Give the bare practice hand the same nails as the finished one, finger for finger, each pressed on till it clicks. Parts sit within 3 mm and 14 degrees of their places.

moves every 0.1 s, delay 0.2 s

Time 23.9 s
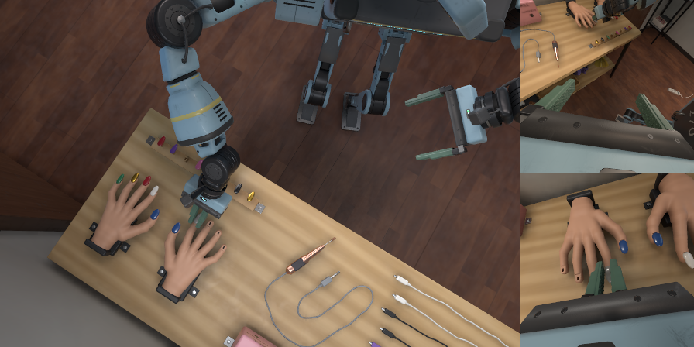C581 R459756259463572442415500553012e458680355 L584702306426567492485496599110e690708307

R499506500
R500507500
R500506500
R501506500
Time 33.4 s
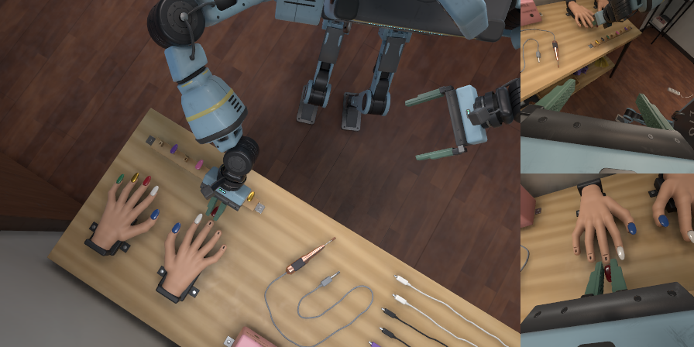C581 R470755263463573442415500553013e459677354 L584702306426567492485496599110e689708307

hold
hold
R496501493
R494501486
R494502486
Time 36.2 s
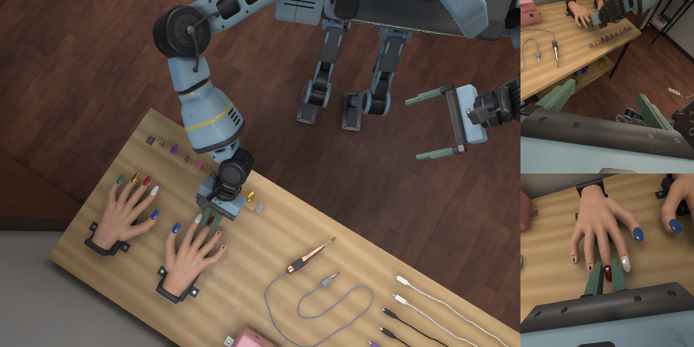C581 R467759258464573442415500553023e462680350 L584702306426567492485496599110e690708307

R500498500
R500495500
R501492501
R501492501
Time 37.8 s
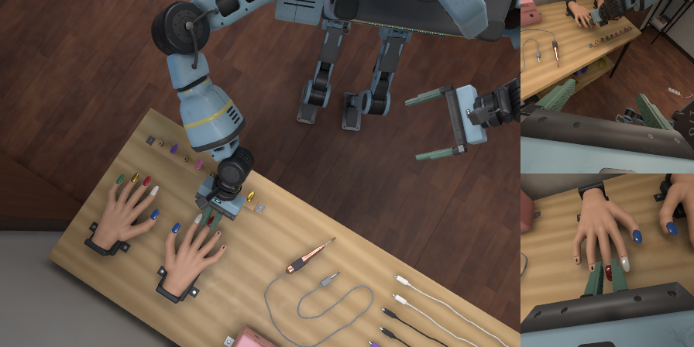C581 R467756258464573442415500553001e461678351 L584702306426567492485496599110e690708307

hold
R500502500
R500505500
R500507500
R500507500
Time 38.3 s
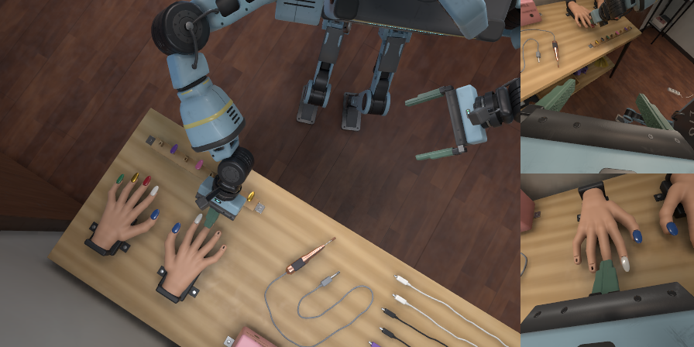C581 R467757258464573442415500553000e461678351 L584702306426567492485496599110e690708307

R500508501
R500512502
R499515502
R499518502
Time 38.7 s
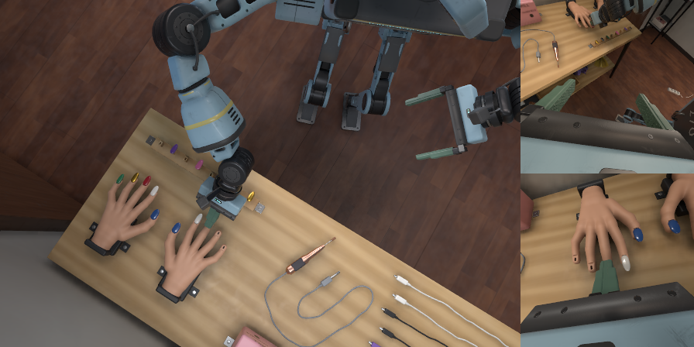C581 R467758258463572441415500553000e461679350 L584702306426567492485496599110e690708307

R500518502
hold
hold
R500507502
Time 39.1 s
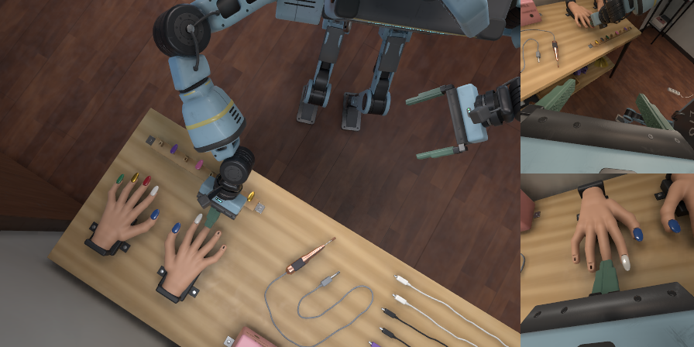C581 R467758258463571440415501553000e461680350 L584702306426567491485496599110e690708307

R501497504503500498524
R511487512502500499500
R523479520500500500500
R535485522
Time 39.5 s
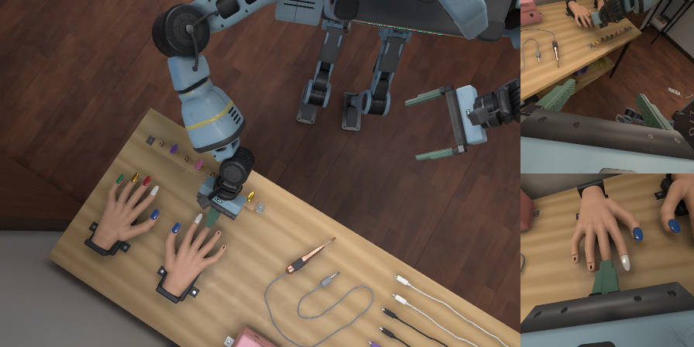C581 R468758258463572441415500553000e461679351 L584703306426567492485496599110e690708307

R541495519
R541501516
R536503516500500500500e507503490
R526506516e501511494
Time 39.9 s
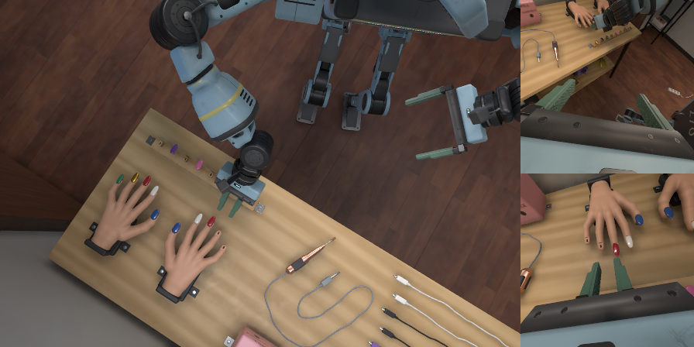C581 R481752267463572441415500553024e462674352 L584702306426567492485496599110e690708307

R515507513e499510497
R506504507
hold
hold
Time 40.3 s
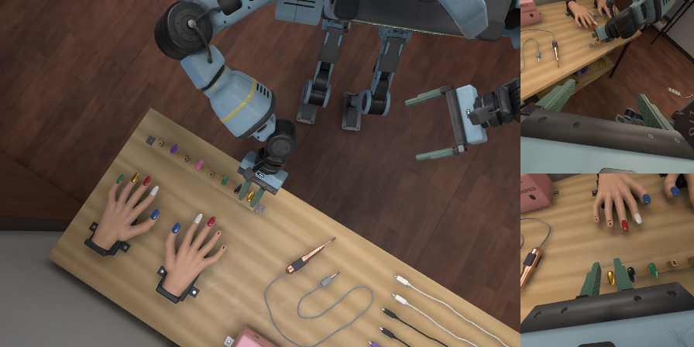C581 R494754274463572441415500553024e463677349 L584702306426567492485496599110e689708307

hold
hold
R500507500
R500513500
R500514500
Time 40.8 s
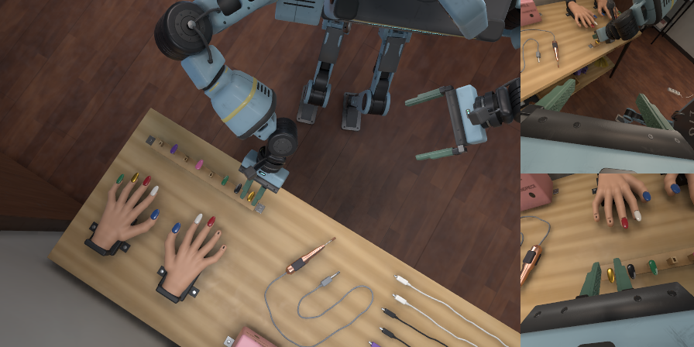C581 R494755274463572441415500553024e463677349 L584702306426567492485496599110e689708307

R500511500
hold
R500502501
hold
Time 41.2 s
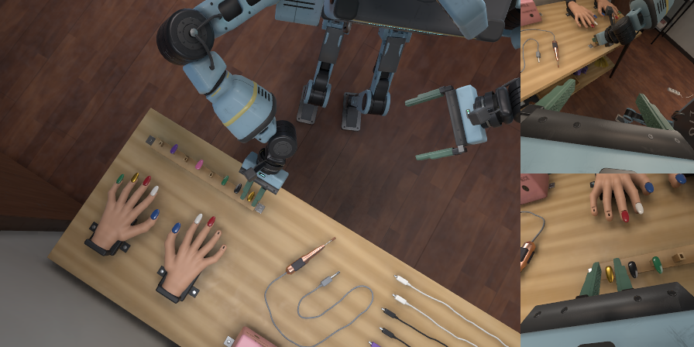C581 R494759274463572441415500553024e464680347 L584702306426567492485496599110e690708307

hold
hold
R500501500
hold
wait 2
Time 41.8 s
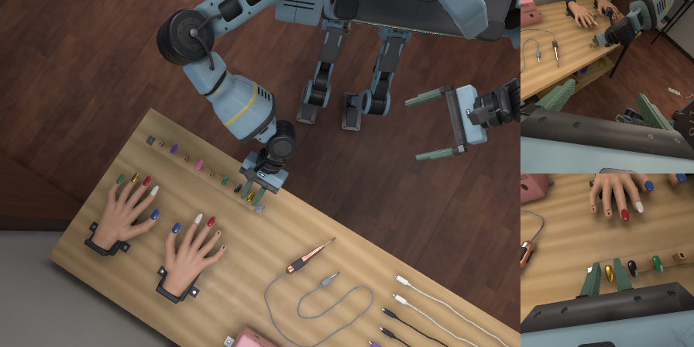C581 R493760274463572441415500553024e463680348 L584702306426567492485496599110e690708307

R500500500500500500476
hold
hold
hold
hold
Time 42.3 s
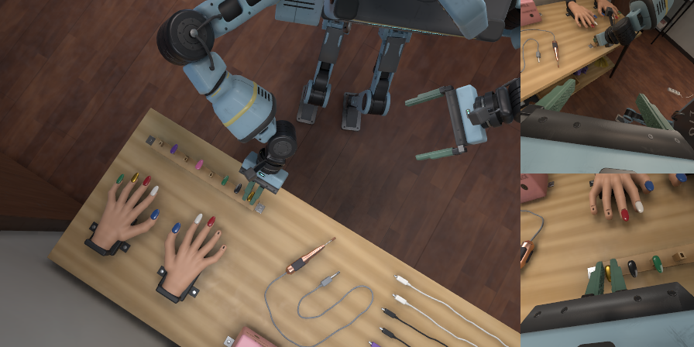C581 R493760274463572441415500553012e463680348 L584702306426567492485496599110e690708307

hold
R500492500
R499485498
R492483493
R483485486
R475491479
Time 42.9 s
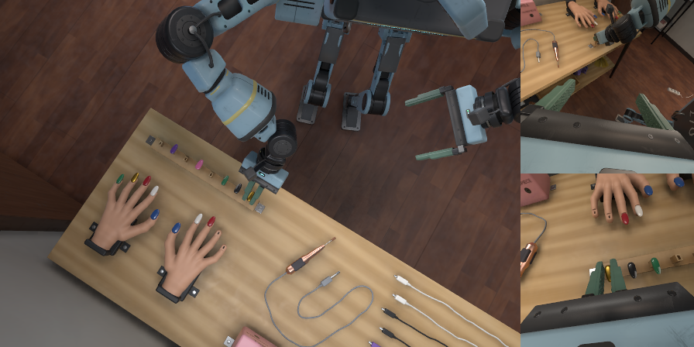C581 R493757274463572441415500553012e463678348 L584702306426567492485496599110e690708307

R471497474
R473502474
R478504478
R485504482
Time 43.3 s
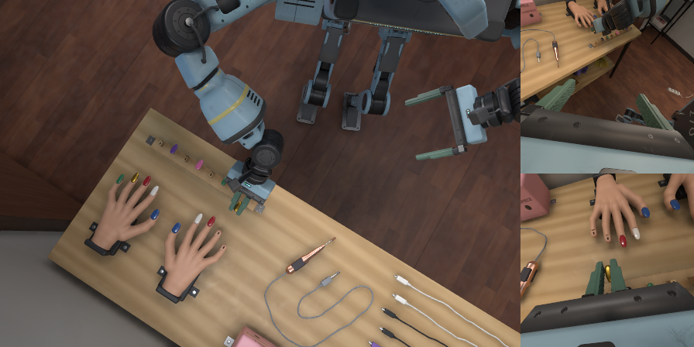C581 R482753264463572441415500553012e462677350 L584702306426567492485496599110e690708307

R491505487
R495503493
R498501498
hold
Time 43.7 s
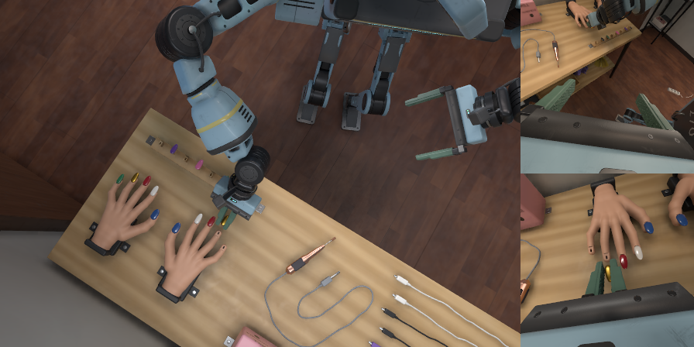C581 R476755257463572441415500553012e463679348 L584702306426567492485496599110e690708307

hold
hold
R497500493
R493501486
R493502486
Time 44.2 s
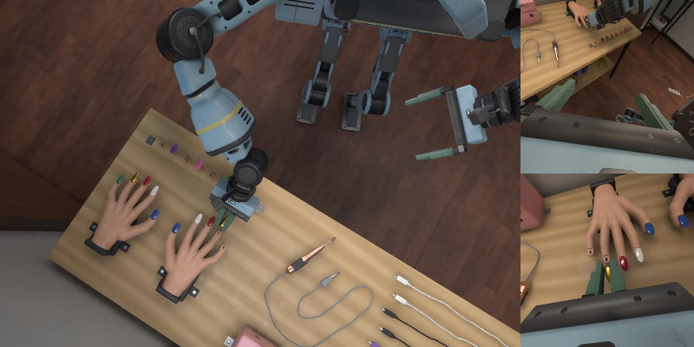C581 R475755257463572441415500553012e464679348 L584702306426567492485496599110e690708307

R495503490
R497501495
R499500498
hold
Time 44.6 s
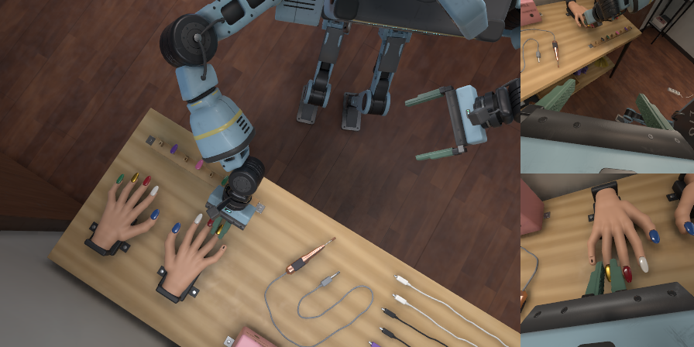C581 R473756251463572441415500553012e465680345 L584702306426567492485496599110e690708307

hold
R500503500
R500505500
R500507500
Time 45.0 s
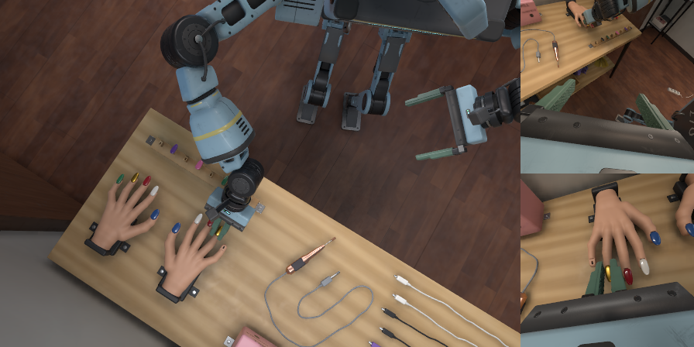C581 R473756251463572441415500553012e465681345 L584702306426567492485496599110e690708307

R500507500
R501507500
R501509500
R501511500
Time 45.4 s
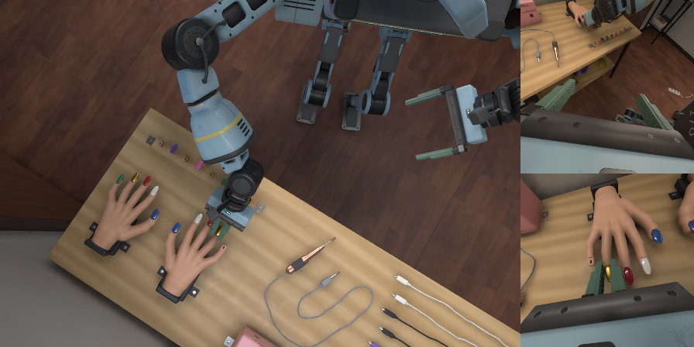C581 R472758251463571441415500553012e466682344 L584702306426567492485496599110e689708307

R501513500
R500515500
R500515500
R500516500502499499500
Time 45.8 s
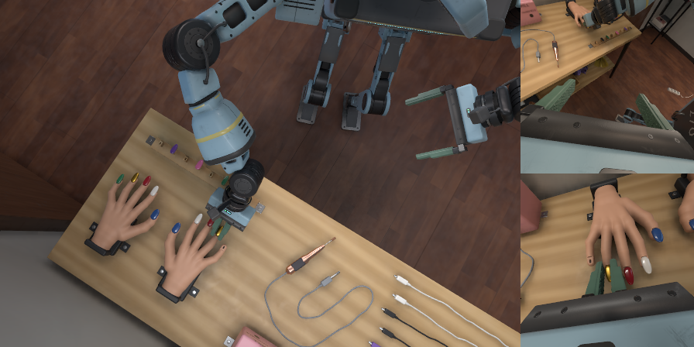C581 R472759251462571440416500554012e466682344 L584702306426567492485496599110e689708307

hold
hold
R500509500
R500503500503499499510
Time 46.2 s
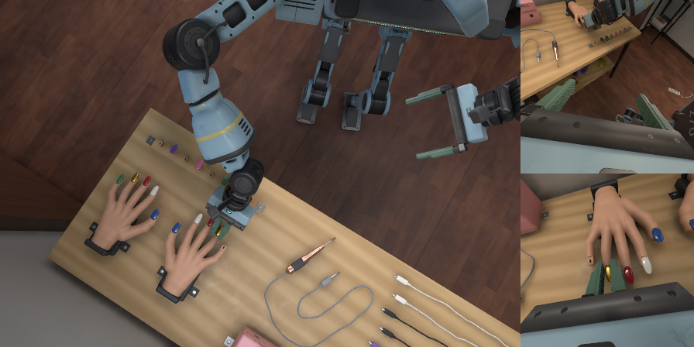C581 R472759251462570439415500553012e466683344 L584702306426567491485496599110e690708307

R500502500502500499507
R502501499
R501494500
R500491501
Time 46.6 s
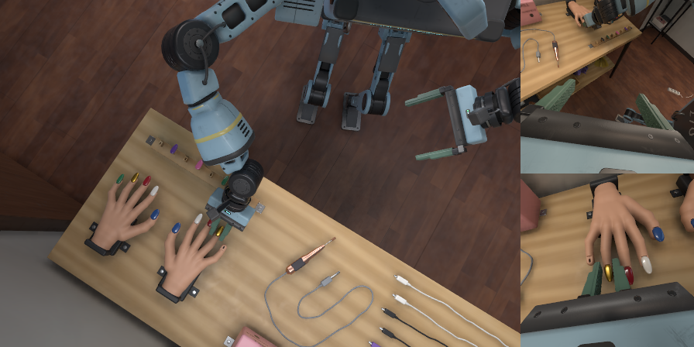C581 R473760251463572441415500553019e466682344 L584702306426567492485496599110e690708307

R500492501
R500495501
hold
hold
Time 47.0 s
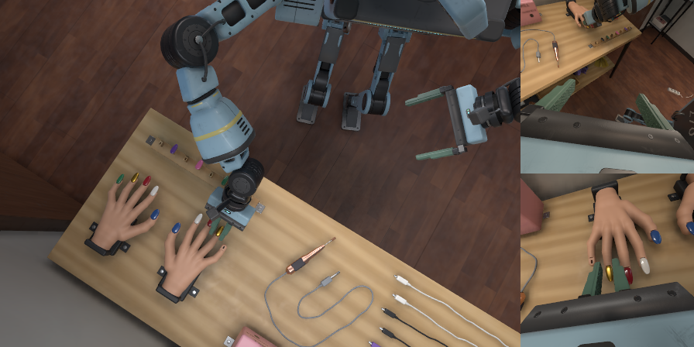C581 R473756251463572441415500553019e465680345 L584702306426567492485496599110e690708307

R500500500500500500481
hold
hold
hold
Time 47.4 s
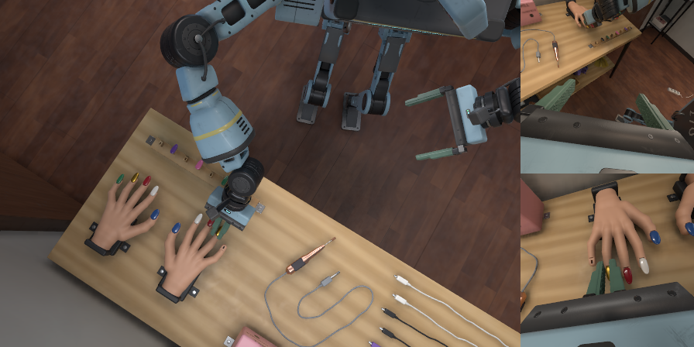C581 R473756251463572441415500553000e465680345 L584702306426567492485496599110e689708307

hold
R500503500
R500505500
R500507500
R500507501
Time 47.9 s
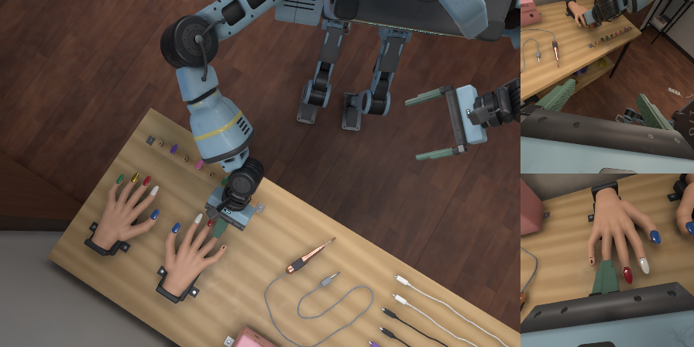C581 R473757251463572441415500553000e465680345 L584702306426567492485496599110e689708307

R500508501
R500512502
R500515502
R500518502
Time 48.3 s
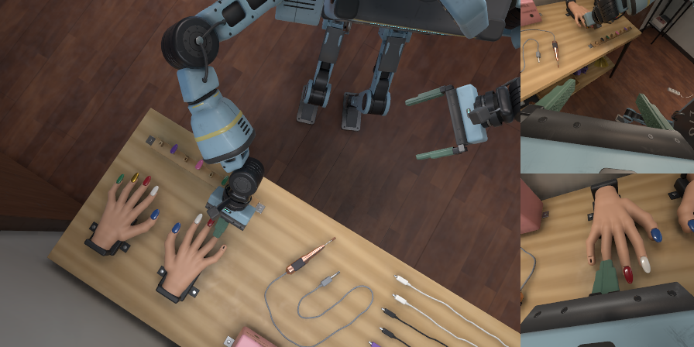C581 R473758251463571440415500553000e465681345 L584702306426567492485496599110e689708307

R500519503
hold
hold
R500507503
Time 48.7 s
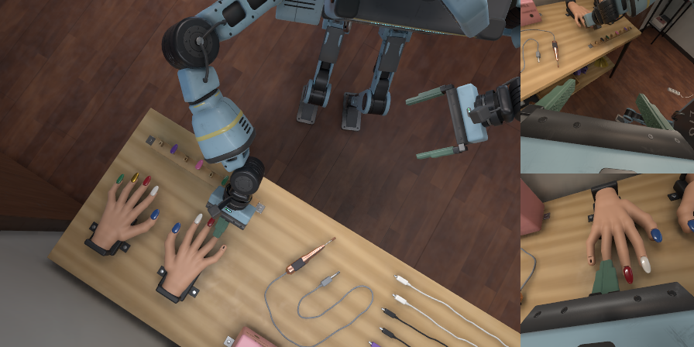C581 R473758251462569439415501553000e465682345 L584702306426567492485496599110e690708307

R501496506504500498523
R504487519
R506480534e482490525
R503487545
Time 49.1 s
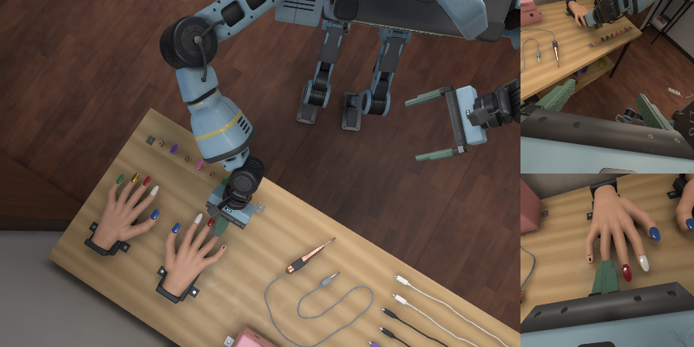C581 R474756255463572441415500553013e464679347 L584702305426567492485496599110e690708307

R499496549
R498501547
R499503542
R502505532
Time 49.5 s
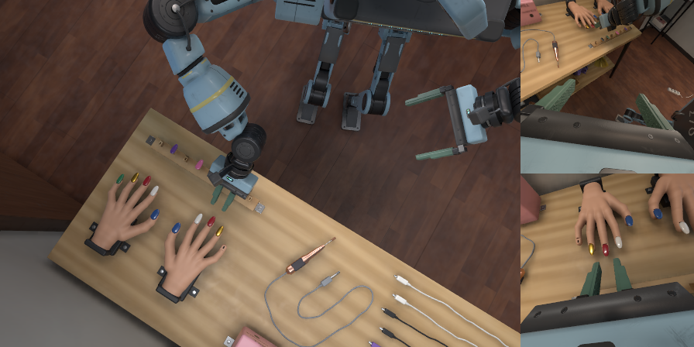C581 R474752273463572441415500553023e456678359 L584702306426567492485496599110e690708307

R504507522
R503505510
hold
hold
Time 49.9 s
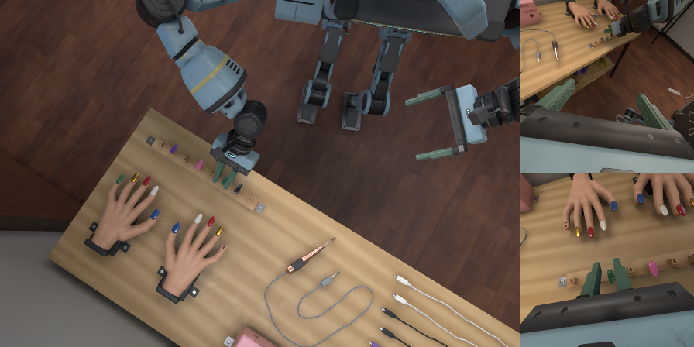C581 R476754285463572441415500553023e450680369 L584702306426567492485496599110e689708307

R500500500
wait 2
R500506500
R500512500
R500514500
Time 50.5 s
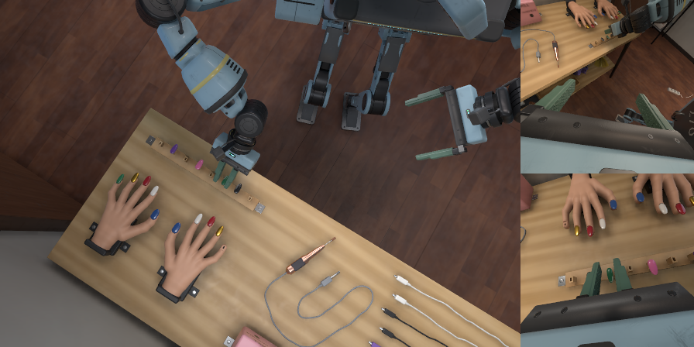C581 R476754285463572441415500553023e450680369 L584702306426567492485496599110e689708307

R500511500
R500506500
hold
hold
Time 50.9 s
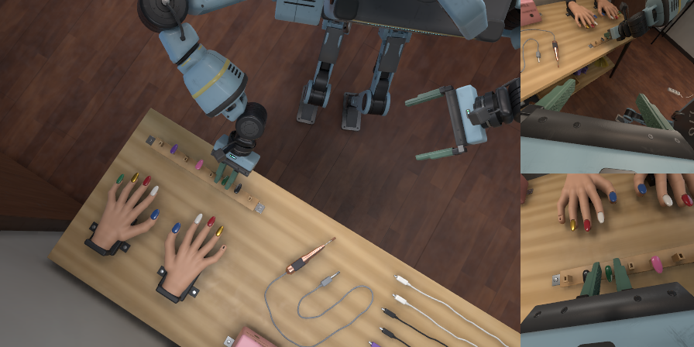C581 R476760285463572441415500553023e451682366 L584702306426567492485496599110e689708307

R500500500500500500477
hold
hold
hold
hold
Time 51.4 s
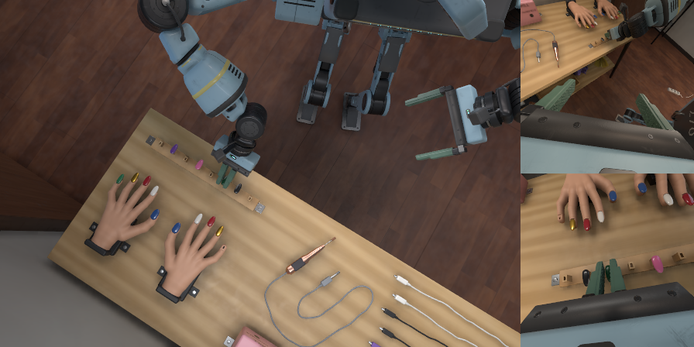C581 R476760285463572441415500553011e451682366 L584702306426567492485496599110e689708307

hold
R500492500
R501484498
R503483487
R505485474
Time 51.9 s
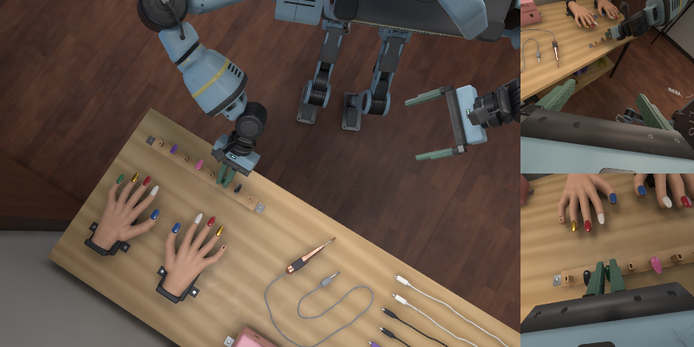C581 R476756285463572441415500553010e451681367 L584702306426567492485496599110e689708307

R507491463
R508497456
R509499454
R509500455
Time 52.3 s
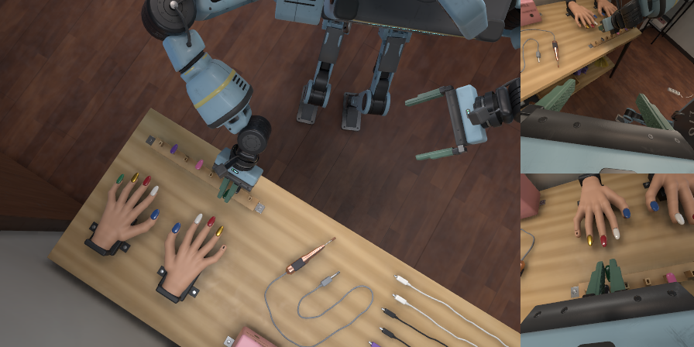C581 R478752273463572441415500553010e455677360 L584702306426567492485496599110e689708307

R506501459e520508473
R502503466499499500500e512516481
R497505475e507515488
R495506483e506510491
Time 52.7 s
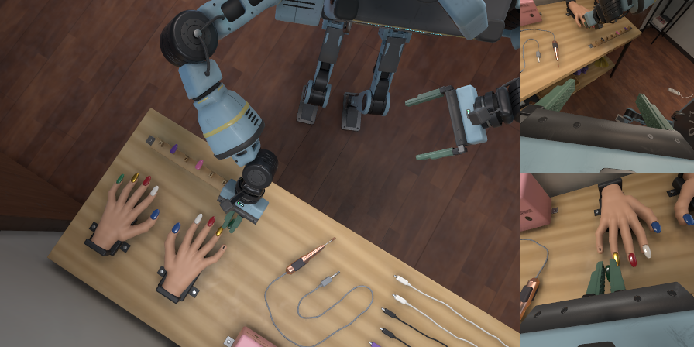C581 R481753252463572441415500553010e466680344 L584702306426567492485496599110e689708307

R496504492
R499501498
hold
hold
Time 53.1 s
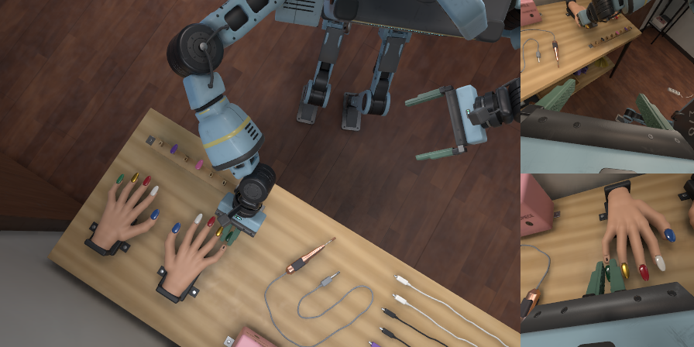C581 R479755248464572441415500553010e468683342 L584702306426567492485496599110e689708307

hold
R496500493
R493500486
R493502486
R495503490
R497502495
